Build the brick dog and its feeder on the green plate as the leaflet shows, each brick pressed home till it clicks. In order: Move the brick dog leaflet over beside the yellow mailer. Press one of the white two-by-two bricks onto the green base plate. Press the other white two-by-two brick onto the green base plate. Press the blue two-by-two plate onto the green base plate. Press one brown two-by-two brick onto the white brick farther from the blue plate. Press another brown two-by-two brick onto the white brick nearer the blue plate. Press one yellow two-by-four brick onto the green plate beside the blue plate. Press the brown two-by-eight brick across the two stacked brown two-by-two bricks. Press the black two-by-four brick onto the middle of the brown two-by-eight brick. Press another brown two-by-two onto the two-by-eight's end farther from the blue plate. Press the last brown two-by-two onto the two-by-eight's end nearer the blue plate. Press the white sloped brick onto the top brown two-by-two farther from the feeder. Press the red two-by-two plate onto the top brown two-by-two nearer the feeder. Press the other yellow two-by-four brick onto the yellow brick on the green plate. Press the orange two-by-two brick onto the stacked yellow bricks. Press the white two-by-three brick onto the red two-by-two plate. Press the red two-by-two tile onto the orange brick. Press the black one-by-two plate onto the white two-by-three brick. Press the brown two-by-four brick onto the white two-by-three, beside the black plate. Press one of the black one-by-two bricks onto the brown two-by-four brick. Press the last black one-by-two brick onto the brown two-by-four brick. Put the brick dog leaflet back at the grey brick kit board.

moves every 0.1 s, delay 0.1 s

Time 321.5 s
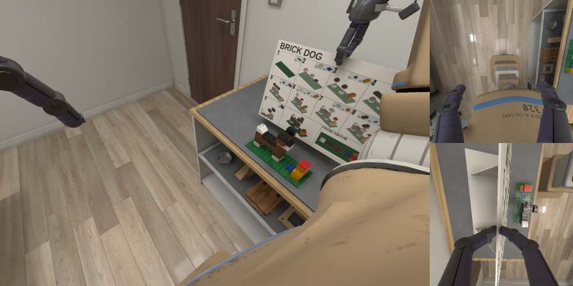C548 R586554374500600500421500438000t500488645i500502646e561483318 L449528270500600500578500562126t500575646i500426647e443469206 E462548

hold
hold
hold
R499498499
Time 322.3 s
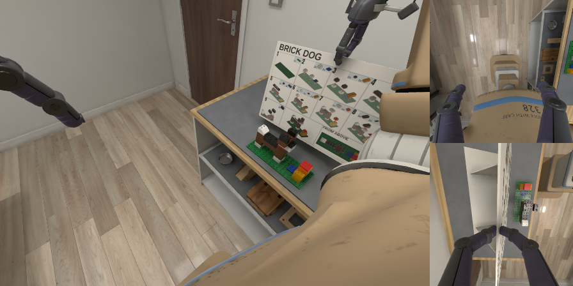C548 R586554375500600500421500438000t500488645i500502646e561483319 L449528270500600500578500562126t500575646i500426647e442469207 E462548

R498507495
R497513494
R497518493500499500500
R498521494
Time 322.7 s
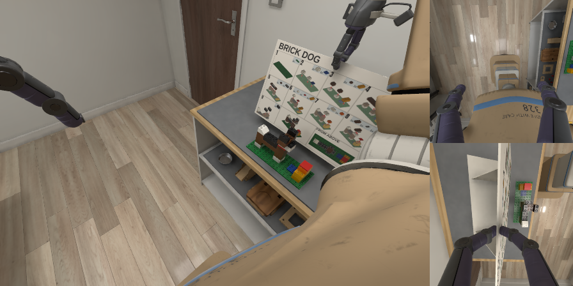C547 R585558374500600500421500438000t500488645i500502646e558484320 L449528270500600500578500562126t500575646i500426647e442469207 E462548

R499521496
R500515497
R500509498t500514494
R499506498
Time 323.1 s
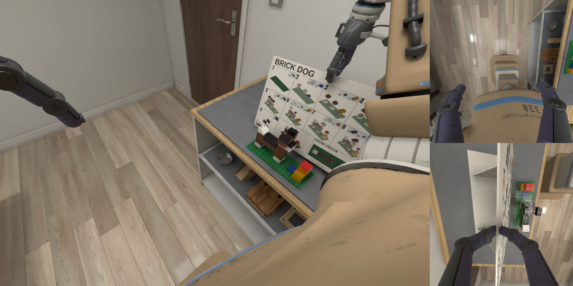C548 R585568372500600500422500438000t500488645i500502646e553487324 L449528270500600500578500562126t500575646i500426647e442469207 E462548

R500504499
R504502503
R509503506
R517505512
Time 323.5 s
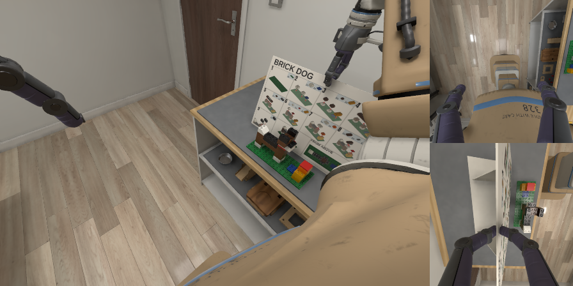C547 R586570373500600500422500438000t500488645i500502645e554488325 L449528270500600500578500562126t500575646i500426647e443469207 E462548

R523507516
R526509518
R525510517
R523511515t500515493i500480489
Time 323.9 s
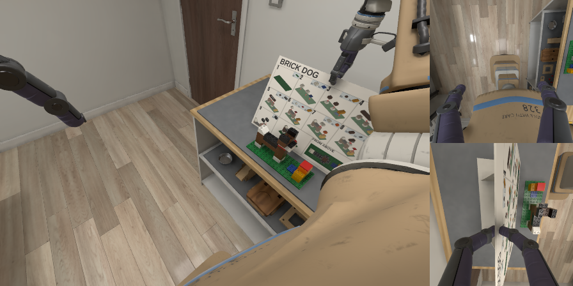C548 R594573380500600499422499437000t500487645i500502645e566494329 L449528271500600500578500562126t500575646i500426647e443469207 E462548

R521511514
R517509510
R513506507
R507503503
